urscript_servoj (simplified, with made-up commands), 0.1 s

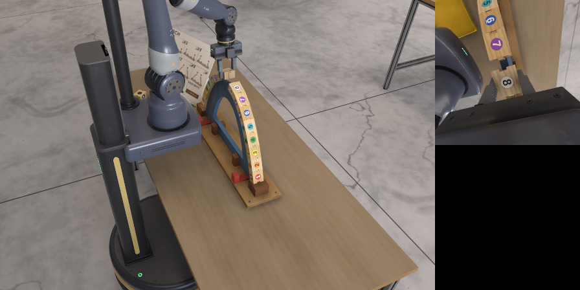R joints -15 4 117 -9 62 109, 318 38 370, 0 -15 -99, 100 2 0, 43. Torso joints 588. Base. Camera -226 -1152 1170, 29 69 -67, 92 -39 1
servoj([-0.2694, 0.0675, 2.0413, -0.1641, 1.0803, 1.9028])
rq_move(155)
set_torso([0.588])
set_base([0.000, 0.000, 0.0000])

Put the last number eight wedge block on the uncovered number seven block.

servoj([-0.2752, 0.0830, 2.0584, -0.1631, 1.0462, 1.9128])
rq_move(177)
